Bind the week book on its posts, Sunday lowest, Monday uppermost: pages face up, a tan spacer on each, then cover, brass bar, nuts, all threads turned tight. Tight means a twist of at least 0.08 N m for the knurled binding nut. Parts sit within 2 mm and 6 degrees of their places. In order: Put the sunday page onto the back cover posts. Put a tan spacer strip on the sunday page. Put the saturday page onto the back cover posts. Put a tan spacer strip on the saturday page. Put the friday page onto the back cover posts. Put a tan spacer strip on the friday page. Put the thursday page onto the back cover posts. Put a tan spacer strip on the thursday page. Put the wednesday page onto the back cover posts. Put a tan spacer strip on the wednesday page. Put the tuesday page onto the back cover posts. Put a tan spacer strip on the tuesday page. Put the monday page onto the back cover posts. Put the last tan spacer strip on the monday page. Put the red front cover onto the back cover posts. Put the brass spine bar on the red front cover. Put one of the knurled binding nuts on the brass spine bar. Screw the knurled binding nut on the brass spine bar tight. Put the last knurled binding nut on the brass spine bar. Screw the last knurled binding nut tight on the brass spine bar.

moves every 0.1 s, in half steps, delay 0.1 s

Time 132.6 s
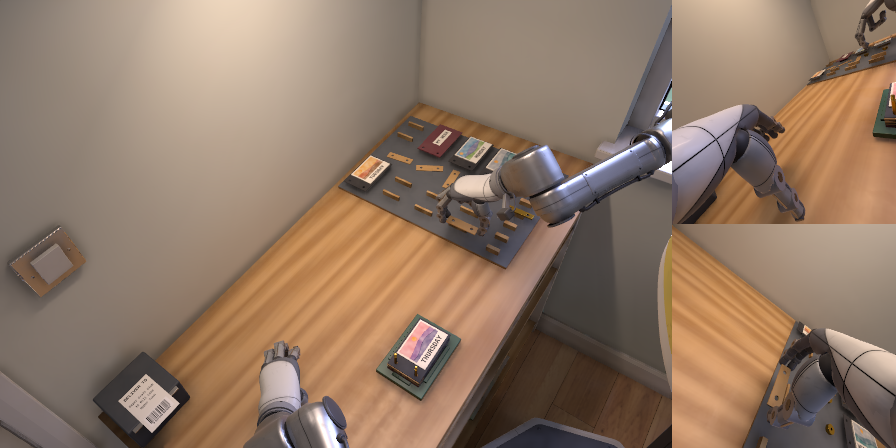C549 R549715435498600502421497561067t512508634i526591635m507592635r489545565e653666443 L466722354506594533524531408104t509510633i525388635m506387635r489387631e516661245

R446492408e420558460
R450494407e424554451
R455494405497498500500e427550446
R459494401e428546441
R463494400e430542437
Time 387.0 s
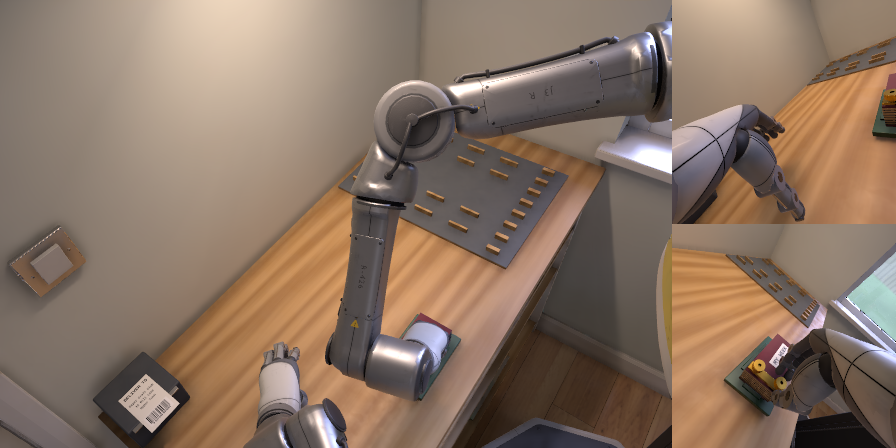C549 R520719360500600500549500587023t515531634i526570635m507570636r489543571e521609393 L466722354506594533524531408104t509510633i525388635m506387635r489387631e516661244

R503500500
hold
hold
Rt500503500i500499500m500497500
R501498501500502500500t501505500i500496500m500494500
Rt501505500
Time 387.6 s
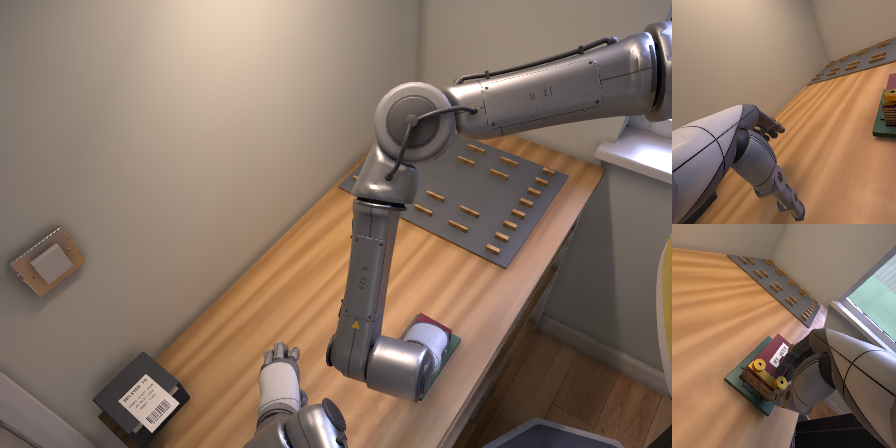C549 R520719360500600500550500587018t516533634i526569635m507567636r489543571e521609393 L466722354506594533524531408104t509510633i525388635m506387635r489387631e516660244

R501498501500502500500t501504500i500496500
R503498503500504500500t500504499i499499500m500497499
Rt501512496i499496499m499494497r500500498
R504500502499506501500t501513496m499493497r500500497
R503498500499512501500t501511496i499495498r500500497
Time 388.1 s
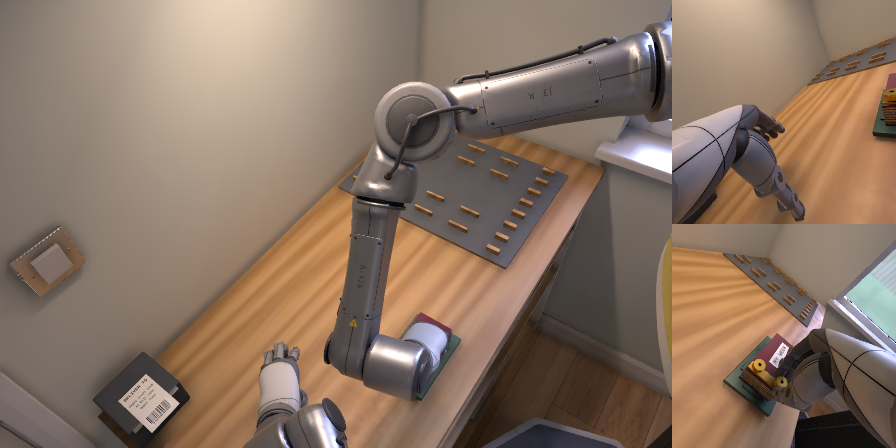C549 R520719360500600500553500585011t516537634i525566635m507564635r489543569e521609394 L466722354506594533524531408104t509510633i525388635m506387635r489387631e516660244

R501498501500528500500t501512496i499494498m500493497r500500497
R501498501500548500500t500512496m500492497r500500497
R503498503500574500500t500512496r500500497
R503498503499594501500t500513496r500501497
R503498503499604501500t501514495i499494498r500501497
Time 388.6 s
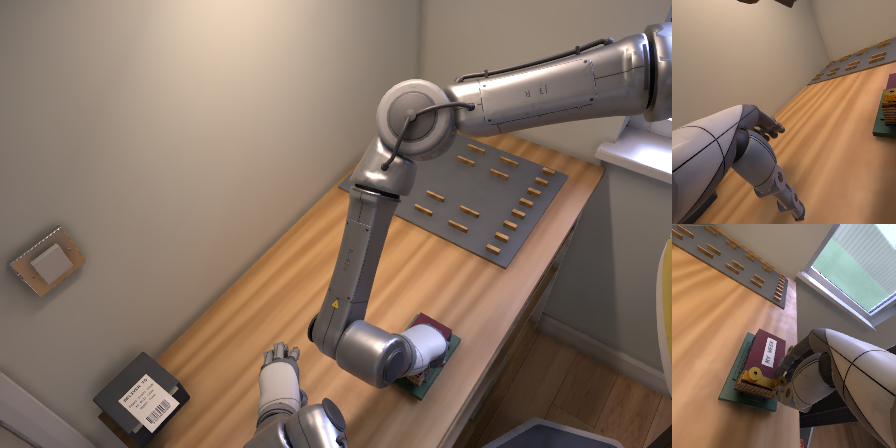C549 R520719360500600501589500545011t516537634i525565635m507563635r489544564e524615404 L466722354506594533524531408104t509510633i525388635m506387635r489387631e516660244

R503498503497606500500t501516495m499491496r500501497
R503498503497606500500t501517495i499493498
R503498503499604501500t501516495r500501498
R504498504499604501500t500516495
R506498503497604500500t500514495i499494498m500492496r500502499e550510593
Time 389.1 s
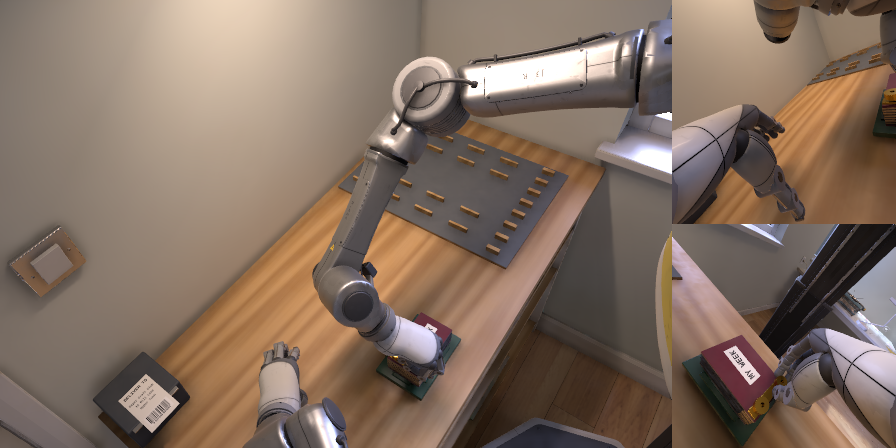C549 R520719361500600501587501450010t516537634i525565635m506563635r489545561e534621428 L466722354506594533524531408104t509510633i525388635m506387635r489387631e516660244

R504498502497606500500t500512496i499495498m500493497
R504498502499606501500t500511496
R504498502499604501500t500511497i499496499m500494498
R504498502497604503500t499511497
R506498500497602503500t500513496i499495499m500493497
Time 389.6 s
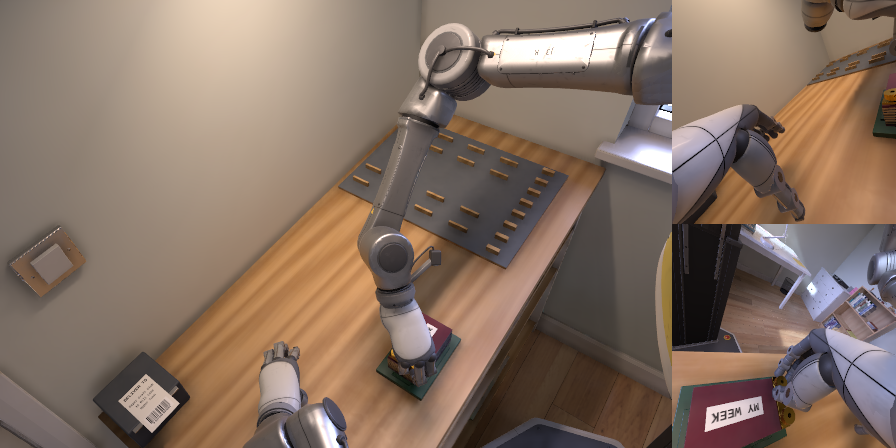C549 R520719361500600501507501400011t516537634i525565635m507563636r489547560e545618447 L466722354506594533524531408104t509510633i525388635m506387635r489387631e516661244

R506498495499598501500t499512496
R506496492497598500500t499510497i499495498m500493497e420402416
R502494496499602501500t499511497i499497499m500495498e458464444
R501498504503606503500t499510497e503536494
R507500507503606503500t499511497i500498499e537594528
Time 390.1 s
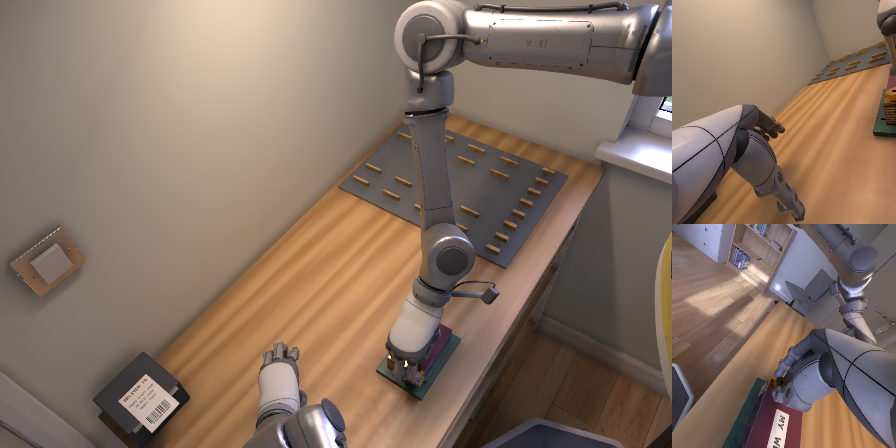C549 R519719360501600499422500437011t516536634i525564635m507563635r489547560e534605436 L466722354506594533524531408104t509510633i525388635m506387635r489387631e516661244

R508500506503604503500t499510497e563634537
R507500504503604500500t499510497i500498499m500496498e555636509
R506498500503604500500t499510497e533618471
R504498496503604503500t499511496i499497499m499495497e523606448
R504498496503606503500t499512496i499496499m499494497e512590434
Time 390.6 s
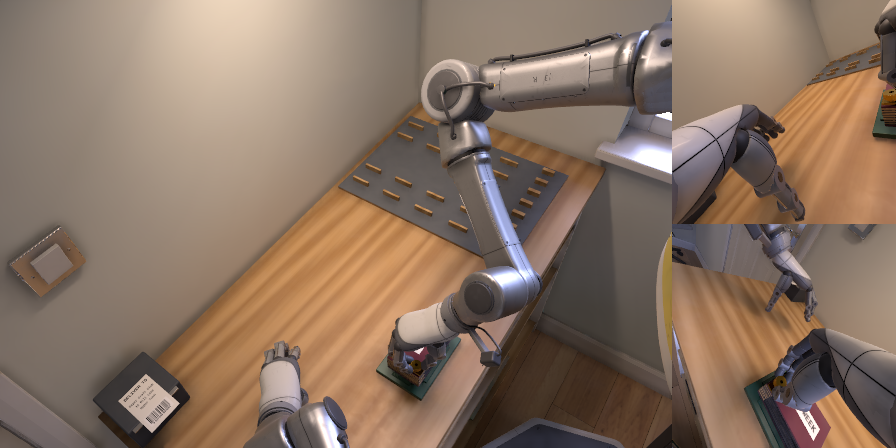C549 R520719361501600499404501530011t516537634i526565635m507563635r489547560e546636436 L466722354506594533524531408104t509510633i525388635m506387635r489387631e516660244

R504498496503604500500t499513496i499495499m499493497e512580431
R504498496503570500500t499516495i499493498m500492497
Rt499516495
R503498500501504501500t499515495
R503498500501500501500t499513496m500493497
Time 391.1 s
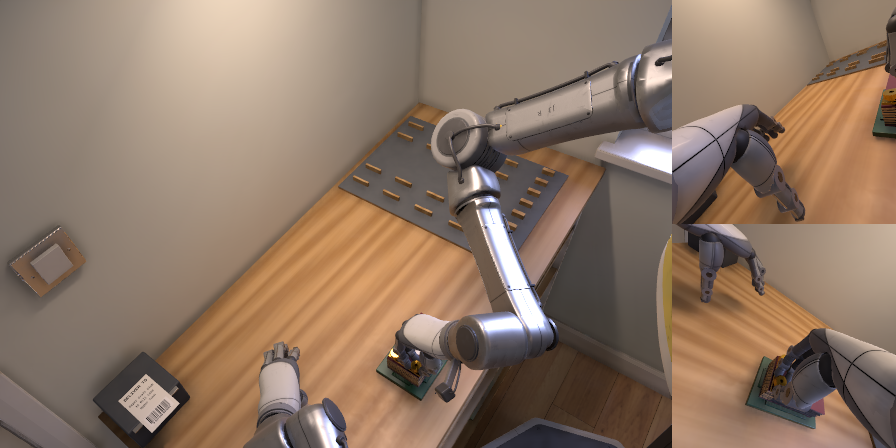C549 R520719360500600500431500573010t516538634i526565635m507562635r489547560e548648426 L466722354506594533524531408104t509510633i525388635m506387635r489387631e516660244

Rt498512496i498494498m500494497
Rt498510497i499495499m500495498
R503496500500496500500t499504499i500498499m500498499
R503496500500490500500t500500499i501500500m500499500
R503492500500478500500t500499500i500501500m500500499
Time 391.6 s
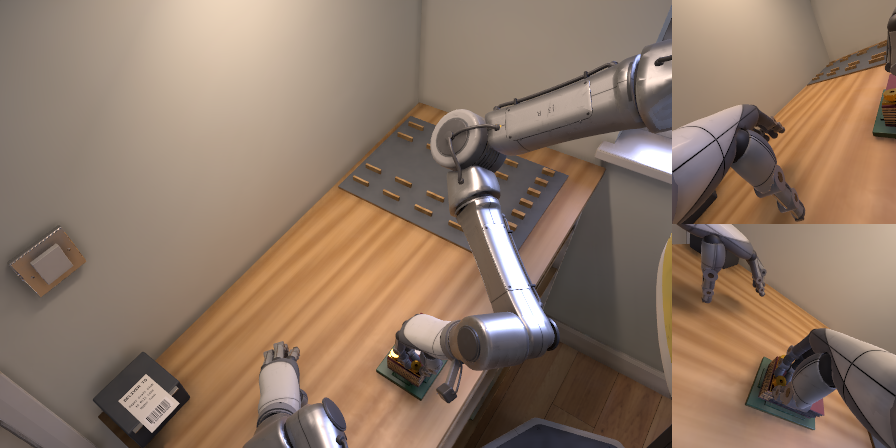C549 R520719360500600500429500570012t516536634i526565635m507563636r489547560e548648426 L466722354506594533524531408104t509510633i525388635m506387635r489387631e516660244

R501486501500466500500m500501500e484460524
R501488501500440500500i499501500e478436538
R501494501500414500500t500499500i500502500m500502500e477416552
R503498503499400499500t500497500i500504500m500504500e483404558
R503498503499396499500i500502500e488402558
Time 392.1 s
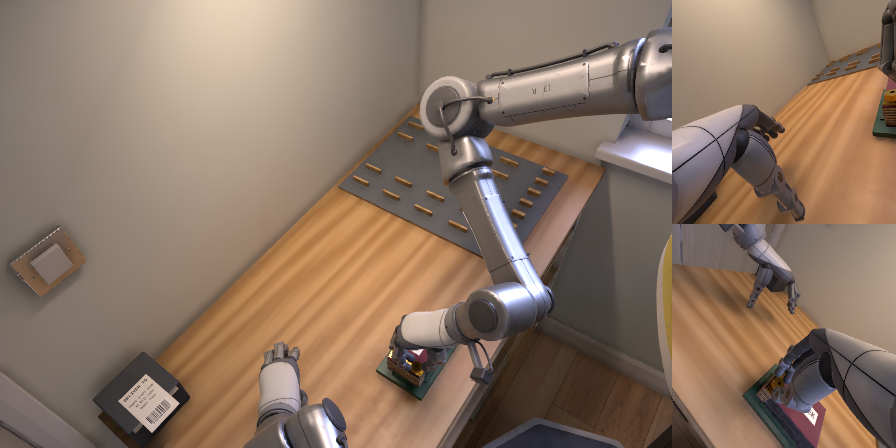C549 R520717360500600501401500515017t516534634i526568635m507566635r489547560e543630436 L466722354506594533524531408104t509510633i525388635m506387635r489387631e516660244

R503498503499396499500m500504500r500498504
R503498503499396499500t500499500r500497507e513430554
R503496503497396500500t500499500i500501500r500497507
R501498504497396500500r500499506
R501500504499396499500t500499500r500500504
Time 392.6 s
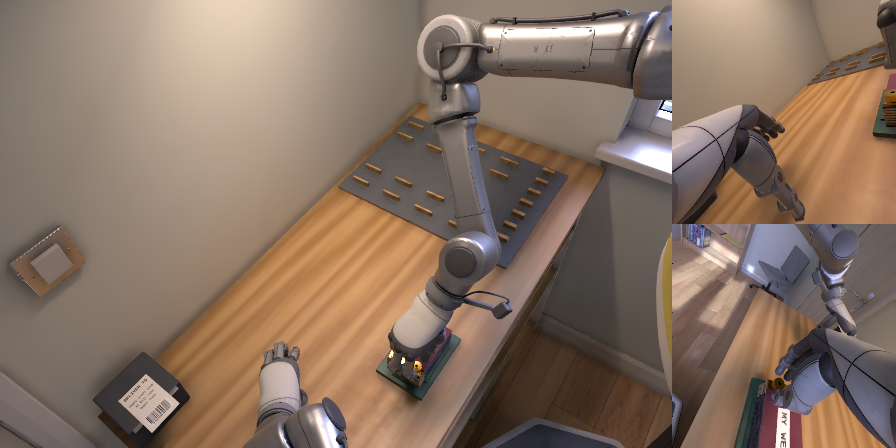C549 R520717361498600501432500426022t516532634i526570635m507570635r489543568e543612447 L466722354506594533524531408104t509510633i525388635m506387635r489387631e516660244

R499498501500396497500
R499496501500396497500
R500496500500396497500r500500501e480504473
R500498500500398497500
R500500503500398497500
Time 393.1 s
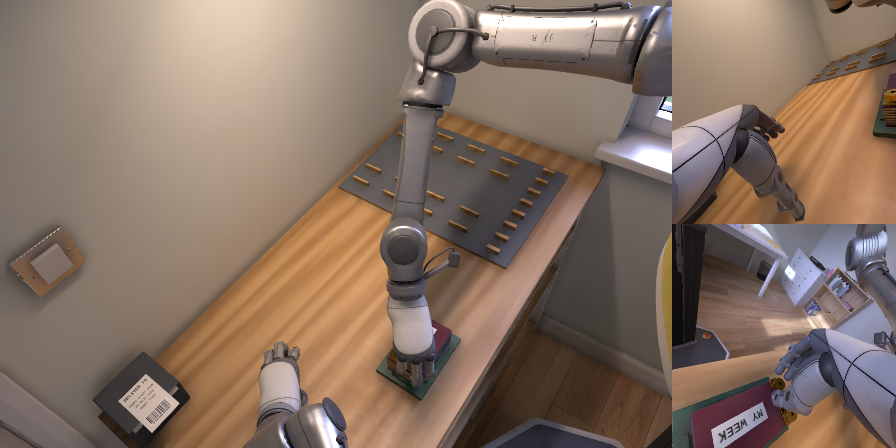C549 R520717361499600500532501405022t515531634i526570635m507570635r489544571e538608441 L466722354506594533524531408104t509510633i525388635m506387635r489387631e516661244

R499498499500396497500e454506422
R500498497501396499500
R499498496501396499500
R499498496501396499500
R502498496503396500500
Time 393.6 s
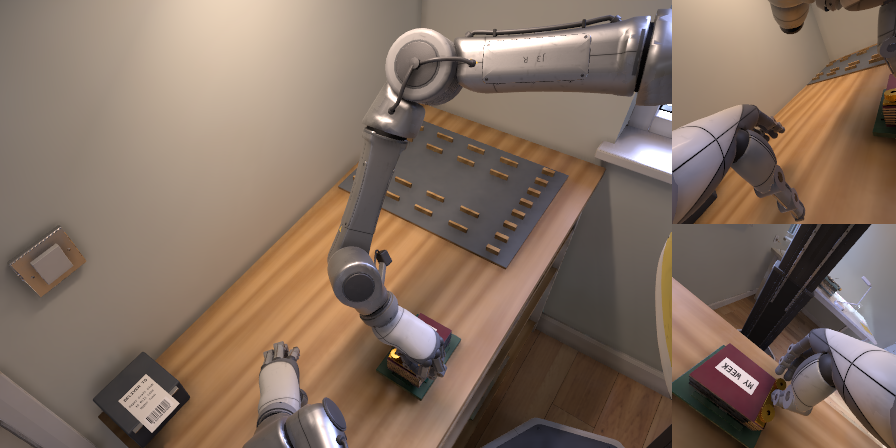C549 R520717361500600499596500473022t515531634i526570635m507570635r489544571e526608419 L466722354506594533524531408104t509510633i525388635m506387635r489387631e516660244

R503498497503396500500e476508410
R503498497503398500500e489524433
R503500497503398500500
R503500500503396500500e488500429
R503498497503398500500e492494442
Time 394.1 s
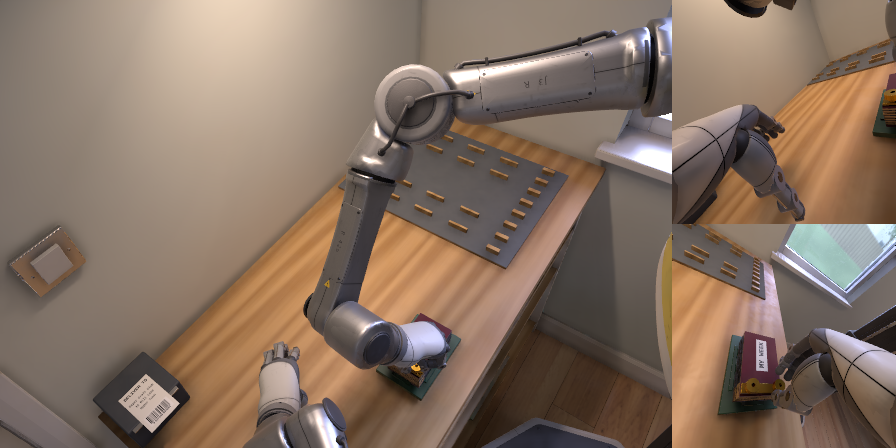C549 R520717361500600500577500564022t515531634i526570635m507570635r489544571e522609400 L466722354506594533524531408104t509510633i525388635m506387635r489387631e516660244

R503504497501418501500
R503510497501444501500e501510477
R504510499500470500500e503520492
R503504500500490500500e502510496
Re500504497
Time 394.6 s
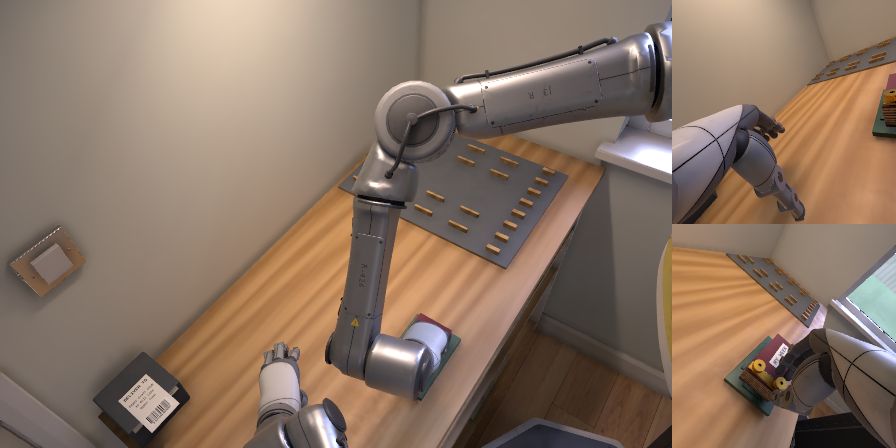C549 R520719360500600500549500587022t515531634i526570635m507570635r489544571e521610394 L466722354506594533524531408104t509510633i525388635m506387635r489387631e516660244

hold
Rm500499500
Rt501504500i500496500m500495500
R503500500
R503500500500502500500i500496500m500495500
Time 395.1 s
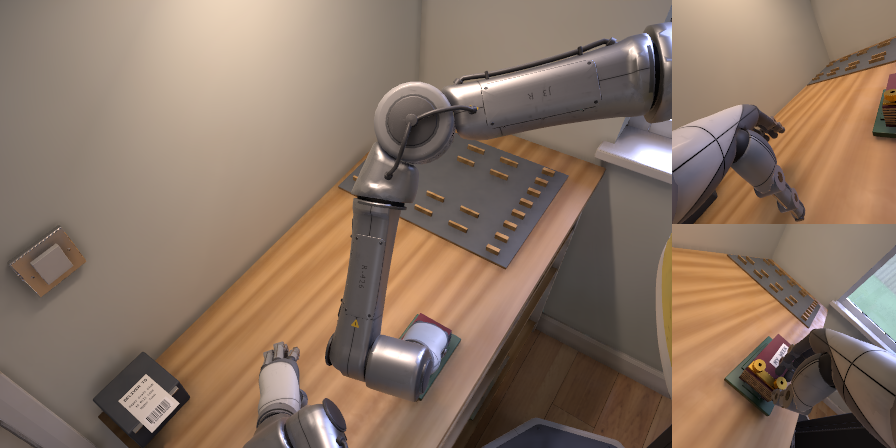C549 R520719360500600500549500587016t516534634i526567635m507566635r489544571e521610394 L466722354506594533524531408104t509510633i525388635m506387635r489387631e516661244

Rt500501500i499500500m500499500
R503500503500504500500t501511497i499495499m499495498r500500498
Rt501517494i499493497m499492496r500500497
R504498502500506500500t501512496i499495498m500495497r500500497
R503498500500510500500t501512496i499495498m500495497r500500497
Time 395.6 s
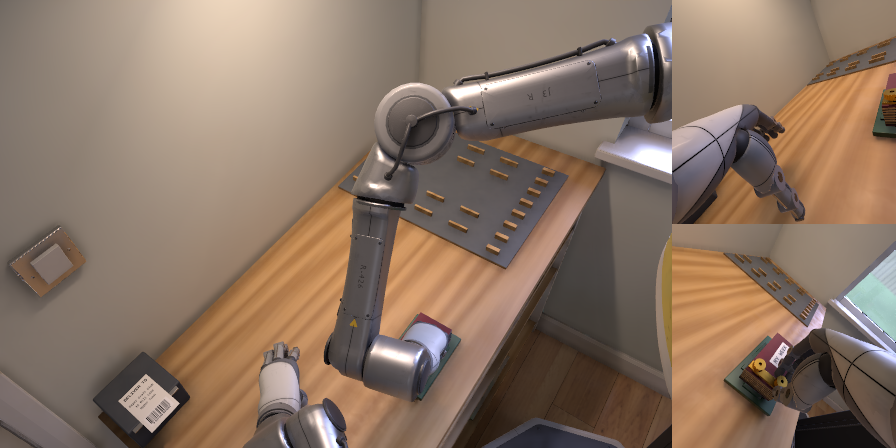C549 R520719360500600500552500585011t516537633i526565635m506564635r489544569e521611394 L466722354506594533524531408104t509510633i525388635m506387635r489387631e516661244

R501498501500524500500t501514495i499493498m500493497r500500497
R501498501499544501500t501517494i499491497m499491496r500500497
R501498501499570501500t501517494r500500497
R503498503500592500500t501517494i498491497m500491496r500501497
R503498503500602500500t501520493i498490497m500490496r500501497
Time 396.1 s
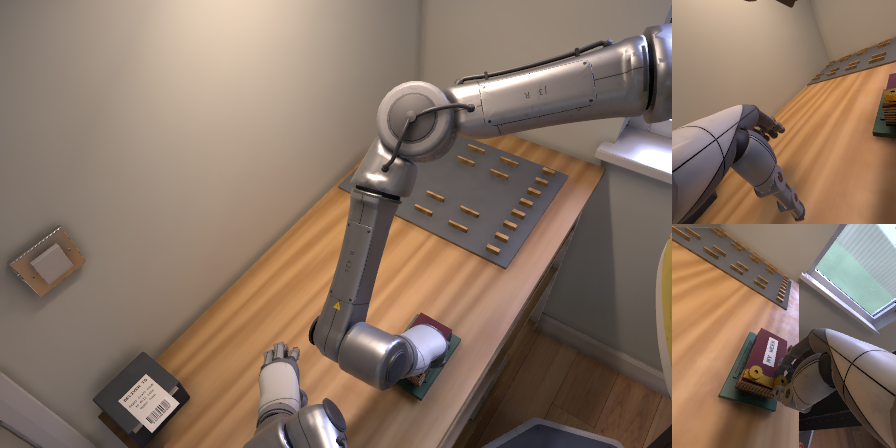C549 R520719360500600501588500548010t517538633i526564634m506563634r489544564e524616403 L466722354506594533524531408104t509510633i525388635m506387635r489387631e516661244

R503498503499604501500t501522491i497489496r500501497
R503498503499606501500t502524490i497488495m499489495r500501498
R504498504499606501500t501522492i498488496
R504498504499606501500t501521492i498488496m500491496r500501499
R504498502497606500500t501520492i498489496
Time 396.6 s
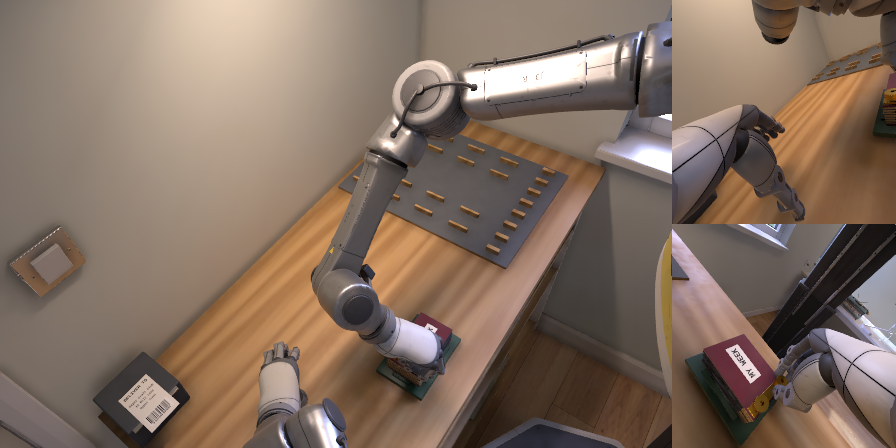C549 R520719361500600501584501445009t517538633i526564635m506562634r489546560e534622427 L466722354506594533524531408104t509510633i525388635m506387635r489387631e516661244

R504498502496606501500t500518493i498490496m501493497
R504498502497606503500t500516494i498491497m500494498
R504498502499604501500t500516495m500495498e548488571
R504498502499604501500t500515495i498492497
R504498499499598501500t500514495
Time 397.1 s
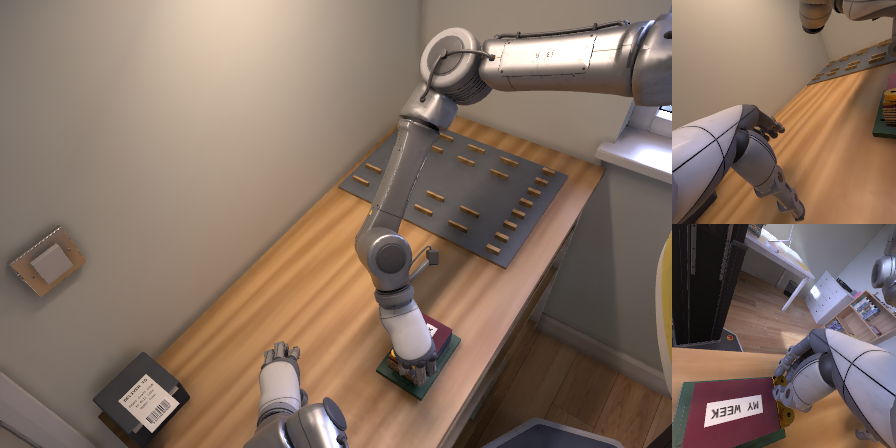C549 R520719361500600501501501400010t517538633i525565635m506563635r489546560e546620447 L466722354506594533524531408104t509510633i525388635m506387635r489387631e516661244

R506498495499590501500t499513495
R507496490496586501500t499515495e415386418
R504494493496590501500t500519493i499491497m500493497e432422416
R500496500501600501500t500521492i498490497m500492496e474492458
R501498504503604503500t500521492i498491497e514556509
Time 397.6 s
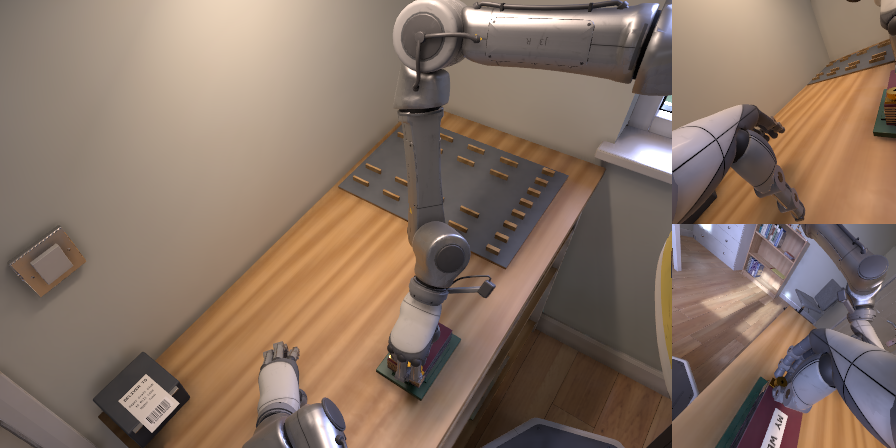C549 R519719360501600499423500436010t516537633i525564635m507563635r489546560e532601434 L466722354506594533524531408104t509510633i525388635m506387635r489387631e516660244

R508500506503604503500t500521493i498491497e546610537
R508500506503604500500t500520493e553628527
R507500504503604500500t500519494m499492497e536616491
R504498499503606500500t499517494i499491497e521604461
R503498494501606501500t499516495i499492497m500493497e518598447
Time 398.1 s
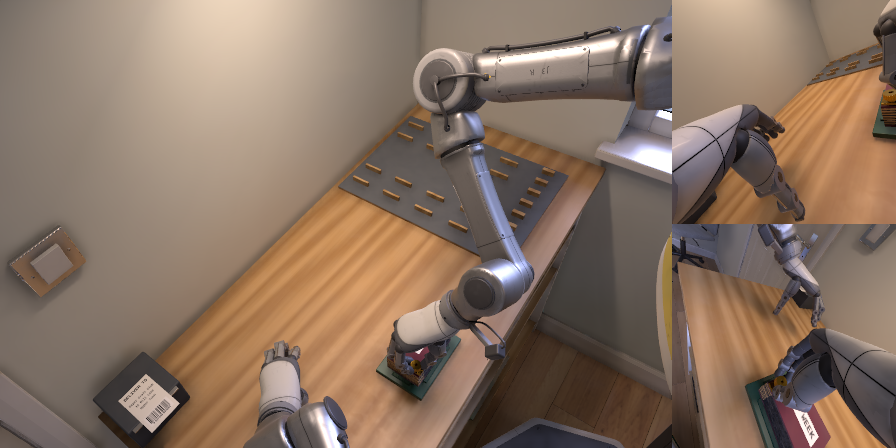C549 R520719361501600499402501518010t516537634i526564635m506563635r489546560e542630436 L466722354506594533524531408104t509510633i525388635m506387635r489387631e516660244

R504498496503606503500t499514495
R506498497504590502500t499513496i498494498m500494498e523584445
R506498497503552500500t499512496
Rt499512496m499495498
Rt498509497i499496498m500496498
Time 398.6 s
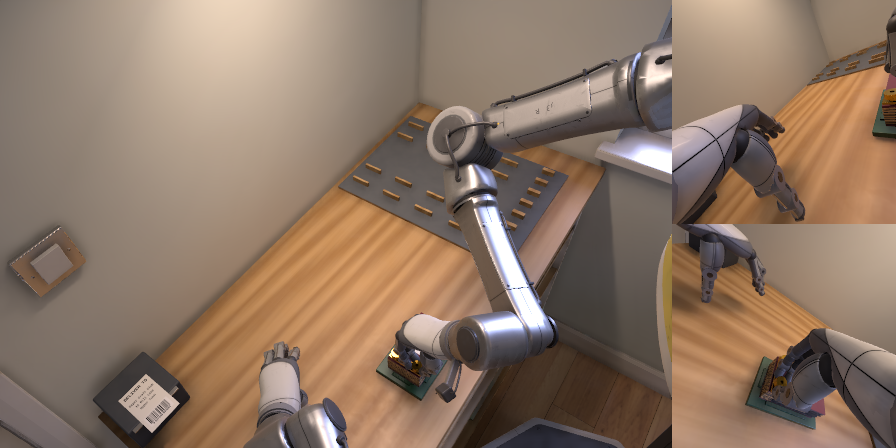C549 R520719360500600500432500573011t516537634i525564635m507563635r489546560e546646426 L466722354506594533524531408104t509510633i525388635m506387635r489387631e516660244

R503498500t498507498i499496499m500497499
R503498500500498500500t499505498i499498499m500498499
R503498500500492500500t500502500i500499500m500499500
R503496500500484500500t500501500i501500500m499500500
R503490500500474500500t500499500i500501500m500501500
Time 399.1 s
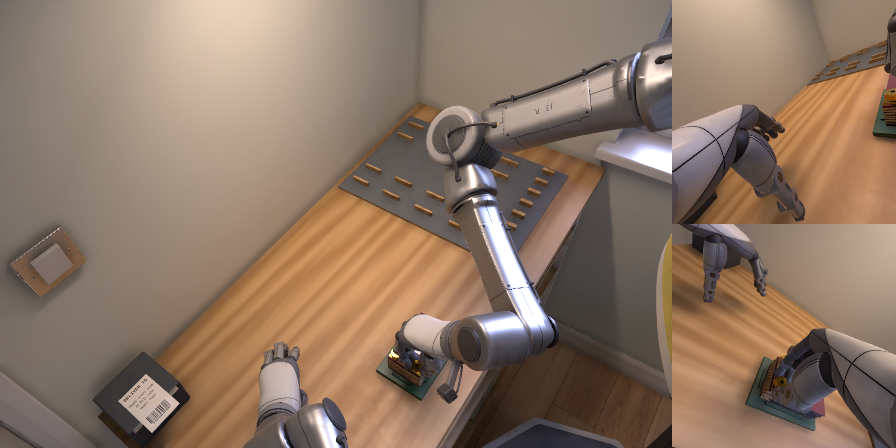C549 R520719360500600500427500569013t516536634i526565635m506564636r489546560e546645426 L466722354506594533524531408104t509510633i525388635m506387635r489387631e516660244

R501486501499458501500e484452526
R503490503499430501500t500499500i499501500m500501500e478426540
R503496503500408500500t500497500i500503500m500503500e479412550
R503498503500398500500i500502500m500504500r500500501e484406553
R503498503499396499500i500502500m500504499r500498505e500416558
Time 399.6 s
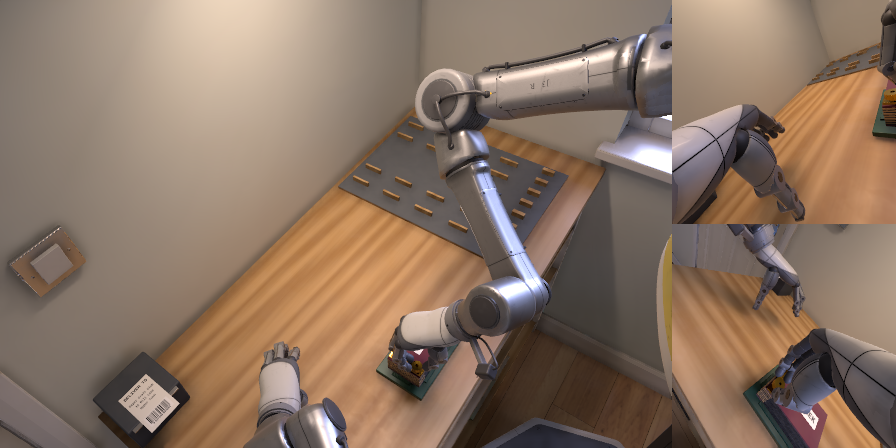C549 R520717360499600501400499507019t516533634i525568635m506568636r489546560e541627436 L466722354506594533524531408104t509510633i525388635m506387635r489387631e516660244

R503498503499396499500t500499500i500501500r500499506e515430563
R501498504499396499500t500499500i500502500m500501500r500499506
R500496503499396499500r500499506
R501498501499396499500e498444518
R501498501499396499500r500499503
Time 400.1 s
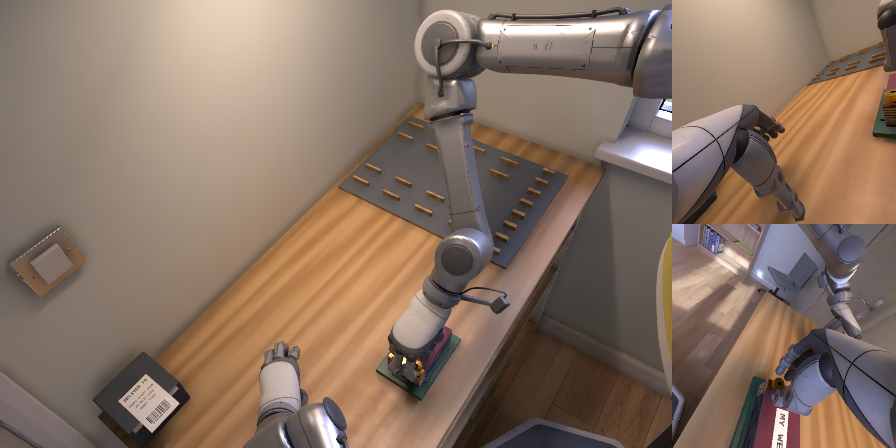C549 R520717361499600501438500421022t515532634i525570635m506570635r489544570e541609445 L466722354506594533524531408104t509510633i525388635m506387635r489387631e516660244

R500498503500396497500
R499498501500398497500
R500498500500396497500e486518477
R500498500500396497500
R499500501500398497500
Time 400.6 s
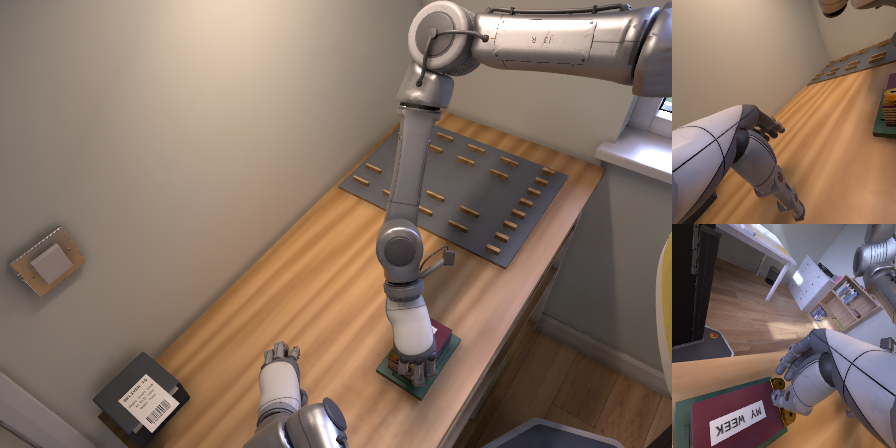C549 R520717361499600500530501405022t515531634i525570635m506570635r489543571e538609440 L466722354506594533524531408104t509510633i525388635m506387635r489387631e516660244

R497498497500398497500
R499498496501398499500e450498407
R500498494501396499500
R500498494501396499500
R502498496503396500500
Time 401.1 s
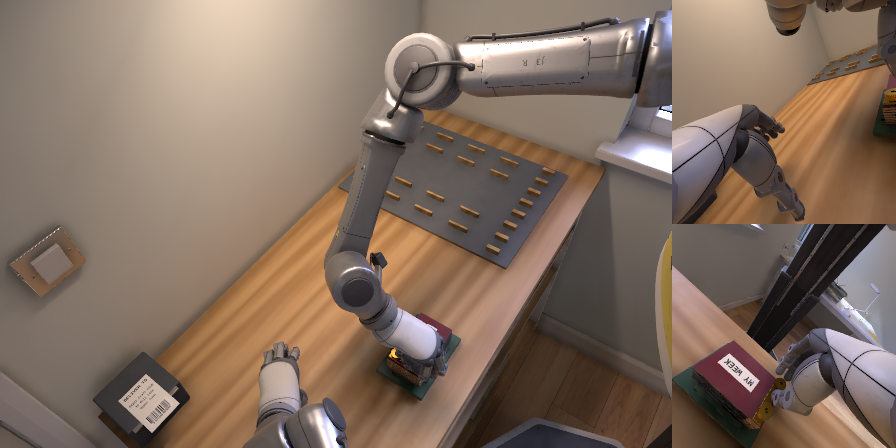C549 R520717361500600499596500471022t515531634i525570635m506570635r489543571e526609418 L466722354506594533524531408104t509510633i525388635m506387635r489387631e516660244

R503498497503396500500e478510413
R503498497503396500500
R503498497501398501500e488506432
R503498494501396501500
R503502494503404500500e496504452
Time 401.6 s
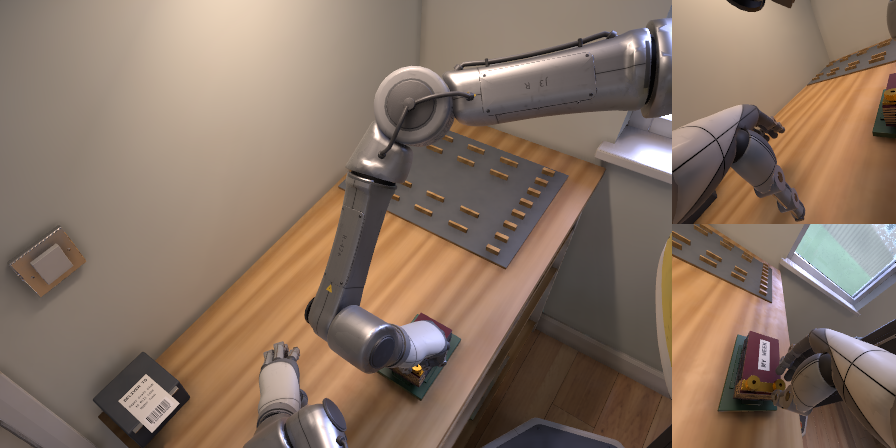C549 R520717361499600499578501563022t515531634i525570635m506570635r489543571e521608398 L466722354506594533524531408104t509510633i525388635m506387635r489387631e516661244

R503506497503428500500
R503512497500456500500
R501508499500480500500
hold
R503498500
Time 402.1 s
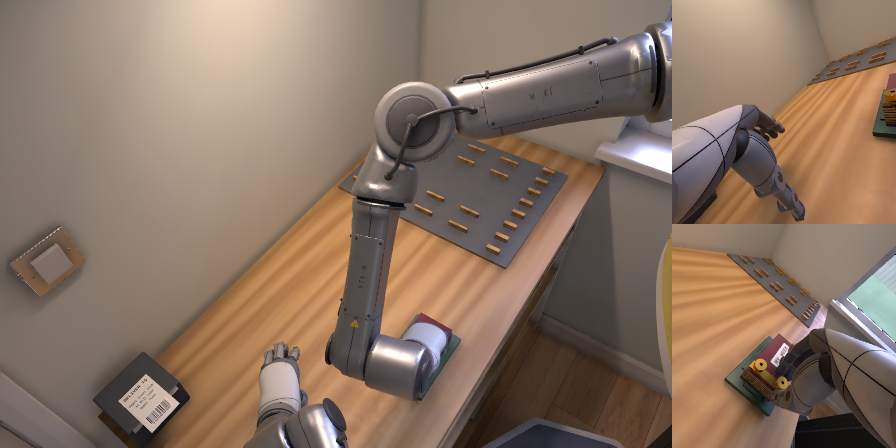C549 R520719360500600500549500587022t515531634i525570635m506570635r489543571e521609393 L466722354506594533524531408104t509510633i525388635m506387635r489387631e516660244

hold
Rt500502500i500499500m500497500
Rt501504500i500497500m500495500
R506500500m500495500
R504500502500502500500t501503501i500496501m500496500
Rt500503501i500496501
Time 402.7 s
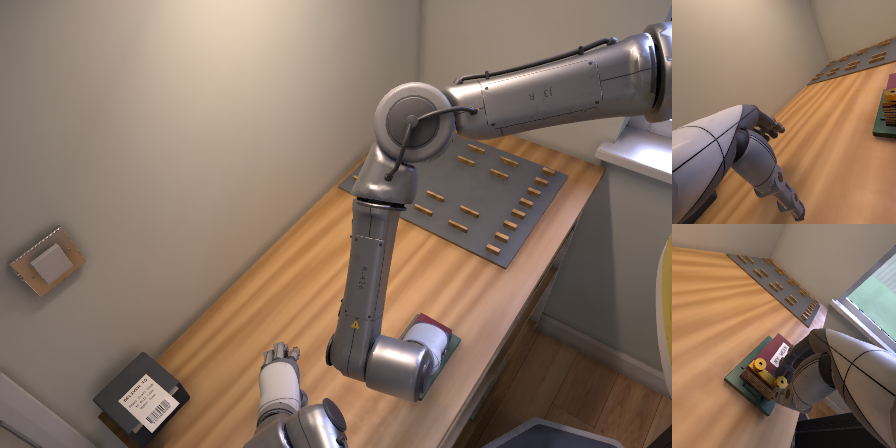C549 R520719360500600500550500587015t516535634i525567635m506565636r489543571e521609393 L466722354506594533524531408104t509510633i525388635m506387635r489387631e516660244

R501498501500504500500t500501500i500500499
R503498500500504500500t501511496i499497498m500494497r500500498
R503498500500506500500t501514495i499495498m500493497r500500497
R501498501500514500500t501512496i499496499r500500497
R503498503499532501500t500510496i499495498r500500497
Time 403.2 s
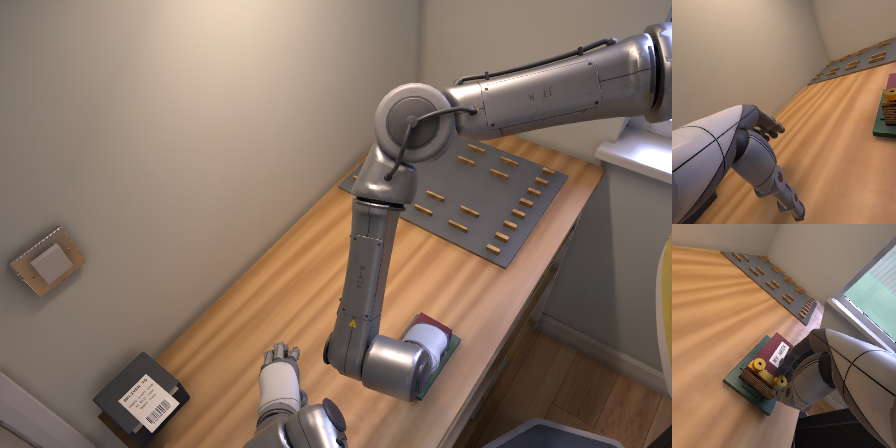C549 R520719360500600500556500583011t516538634i525566635m506563635r489543568e521610394 L466722354506594533524531408104t509510633i525388635m506387635r489387631e516660244

R504498502499554501500t500510496r500500497
R503498503500580500500t500511496r500500497
R503498503500598500500t501514495i499494498m500493497r500501497
R503498503499604501500t501519493i499491497m500491495r500501497
R503498503499606501500t502522492i499490497m499490495r500501497
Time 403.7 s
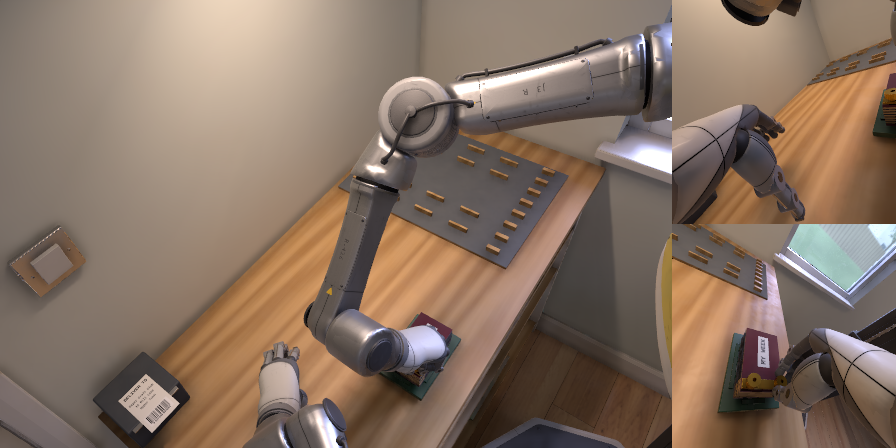C549 R520719360500600501597500523010t516537633i525565634m507562635r489544563e525617409 L466722354506594533524531408104t509510633i525388635m506387635r489387631e516660244

R503498503497606500500t501521492
R504498504497604500500t501522492i498490497r500501498
R504498504499604501500t501520493m500492497
R506498503499604501500t501519493i498491497m501493497r500502499e551506592
R506498503499606501500t500514495i499493498m501495498
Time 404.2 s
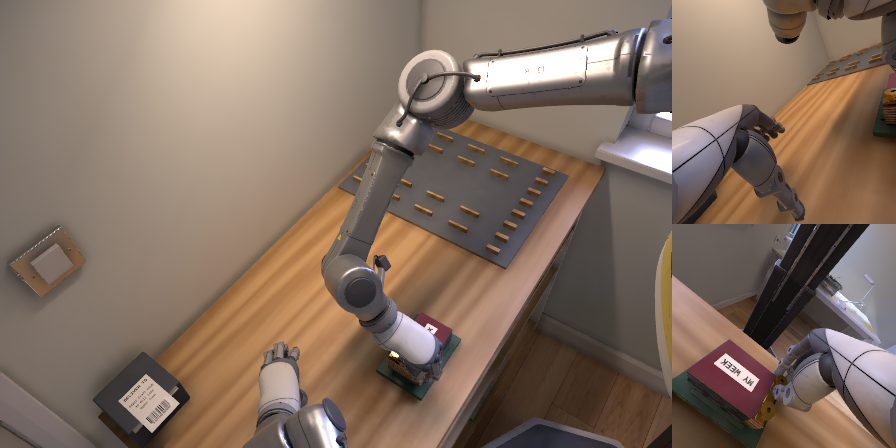C549 R520719361500600501573501432009t517538633i526565635m506561634r489546560e537621433 L466722354506594533524531408104t509510633i525388635m506387635r489387631e516660244

R506498503499606501500t500510497i499495499m500497499
R507498502497606503500t499509497
R507498502497604503500t499509497
R507498499499600501500t500509497i499495498
R507496493497596500500t499509497e434402444
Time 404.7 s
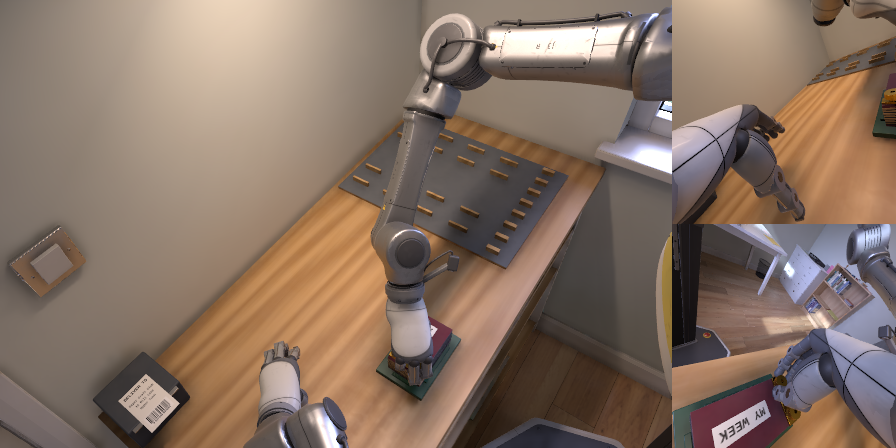C549 R520719361500600501484501401010t516537634i526565635m506562635r489547560e542612446 L467722354506594533524531408104t509510633i525388635m506387635r489387631e516660244

R506494492496598501500t500510497e425412414
R503496497499604501500t500514496i499495498m501496498e463476449
R503498503501606501500t500515495i499494498e508546500
R507500507503604503500t500516495i498493498m500494498e542600532
R508500506504604502500t500515495e554628528
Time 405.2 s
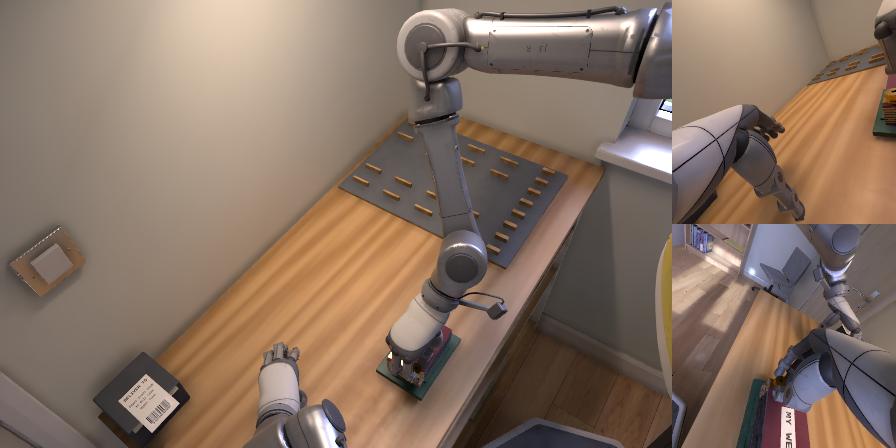C549 R520719360500600498410500457010t516537634i526565635m507562635r489547560e537612439 L466722354506594533524531408104t509510633i525388635m506387635r489387631e516660244

R508498503503606500500t500514496e541622494
R506498497501606501500t500513496m500495498e524606464
R503498494503604503500t500512497i499493498m500496498
R503498494504604502500t499511496i499495498e520598440
R506498497503598500500t499510497m500497498e512576437
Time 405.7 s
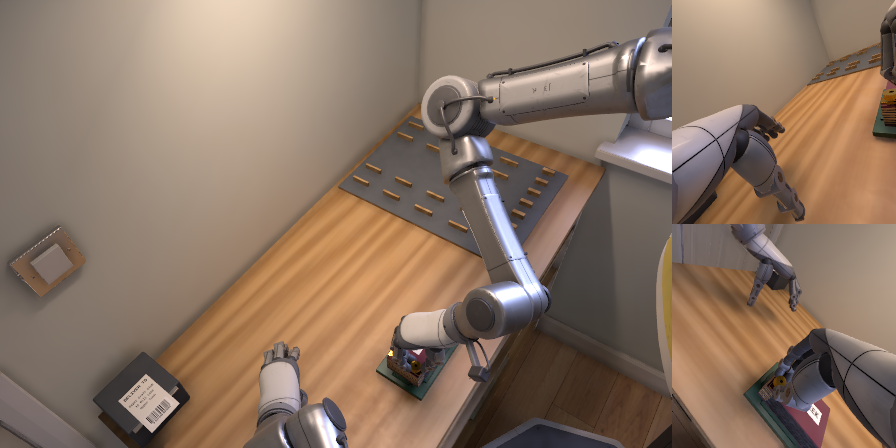C549 R520719361500600499419501559010t516537634i525566635m506562635r489547560e546641431 L466722354506594533524531408104t509510633i525388635m506387635r489387631e516660244

R506498497501560501500t499508498i499496499m500497499
R504498499501522501500t499508498i499495499
Rt499510497i499494498m500495498
Rt499510497m500496498
Rt499507498i500496499m500498499
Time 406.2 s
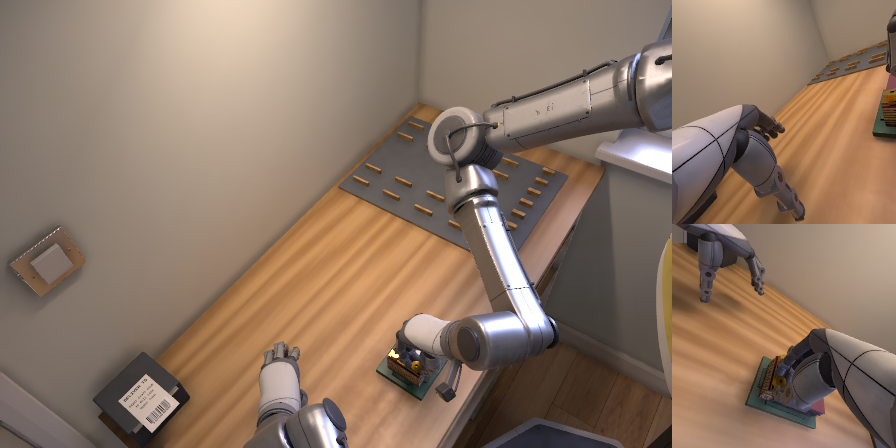C549 R520719361500600500431500573011t516536634i525565635m507562635r489547560e547647426 L466722354506594533524531408104t509510633i525388635m506387635r489387631e516660244

R501496499500494500500t500502499i500499500m500499500
R501496499500486500500t500499500i500501500m500501500
R503490500500476500500e486470511
R503486500500466500500t500499500i499501500m500501500e481456518
R503490500500452500500t500499500m500501500e482448528
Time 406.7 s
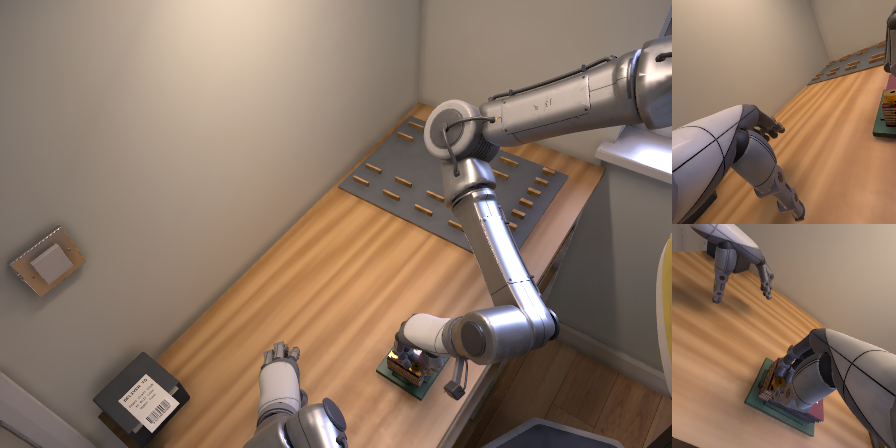C549 R520718360500600500417500556014t516535634i525567635m507564636r489547560e544641428 L466722354506594533524531408104t509510633i525388635m506387635r489387631e516660244

R503494500500440500500t500497500i500503500m500503500e485444534
R501496501500436500500t499496500i500504500m500505500
R503500503500436500500i500503500e491442534
R503506503499446499500i500501500m500504500r500498504
R501510501499458499500i500499500r500497507
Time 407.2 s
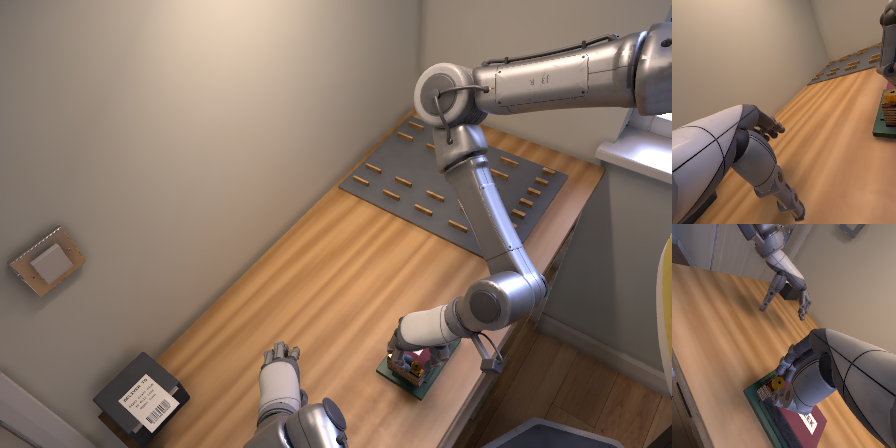C549 R520718360500600501400500504023t515531634i525571635m507570636r489545563e541627436 L466722354506594533524531408104t509510633i525388635m506387635r489387631e516660244

R501508501497476500500r500497507
Rr500499506e498490504
R503498500500500500500r500500504
hold
hold
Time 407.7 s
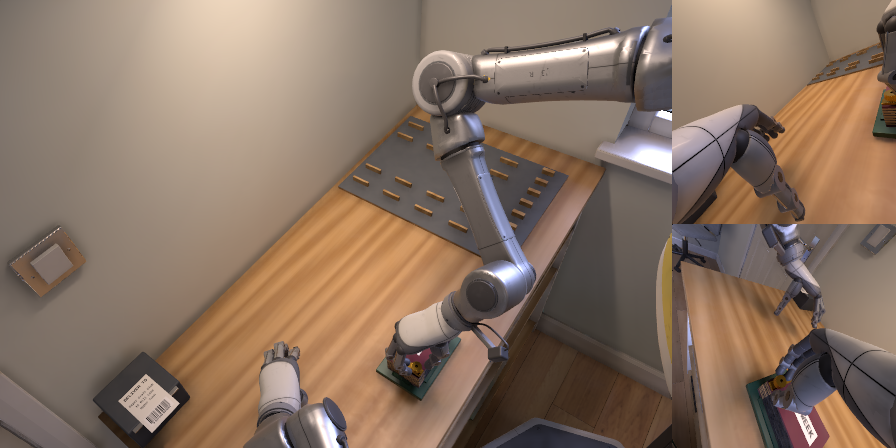C549 R521719360500600501400500497023t515531634i525570635m507571636r489544570e540625437 L466722354506594533524531408104t509510633i525388635m506387635r489387631e516660244

R500500500t500502500i500499500m500498500r500500501
Rt501505500i500496500m500494500
R500500500500502500500t501505500
Rt501505500i500496500m500494500
R501498499500502500500t501504500i500496500
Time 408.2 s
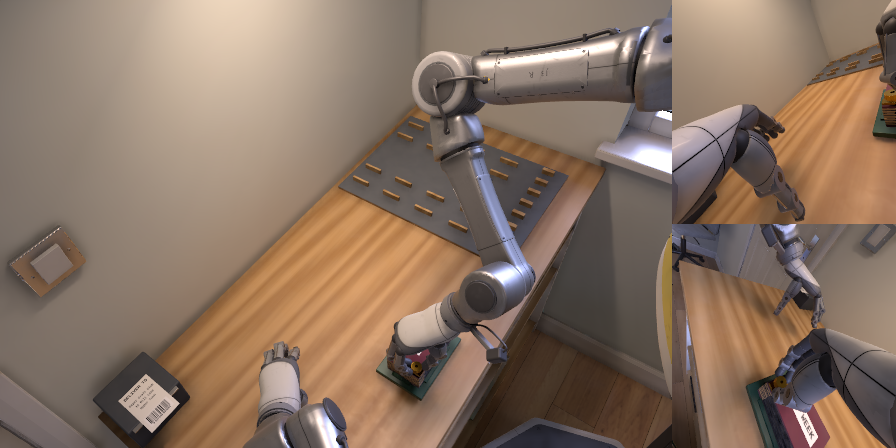C549 R520719360500600501400500498014t516535635i525566635m507565636r489544571e540625437 L466722354506594533524531408104t509510633i525388635m506387635r489387631e516660244

Rt501507498i500498499m500497498
R503500500499504501500t502521492i499492497m499491495r500500497
R503500500499510501500t504531486i498487494m499485492
R500498500500532500500t503528488i498487495m499487493r500500497
R499498499500558500500t503527489i497486495m500488495r500500497e506546475
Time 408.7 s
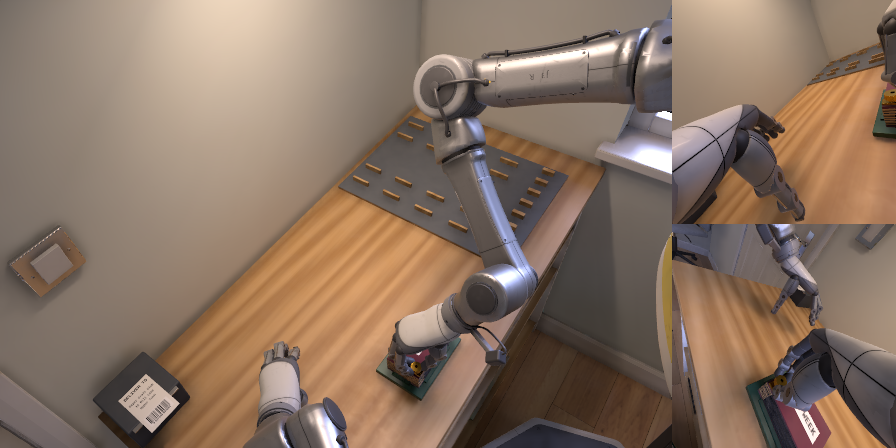C549 R520719361500600500401500510008t517539633i526565635m506561634r489544568e542629436 L466722354506594533524531408104t509510633i525388635m506387635r489387631e516660244

R500498497500570500500t502526489m500489495r500500497
R502498496500572500500t502526489r500500497e512562461
R503498497501572501500t502525490i497487495m499490495r500501497
R503498497501568501500t502523491i498489496m499491496r500501497e517558459
R503498497501542501500t502522492m499491496r500501497
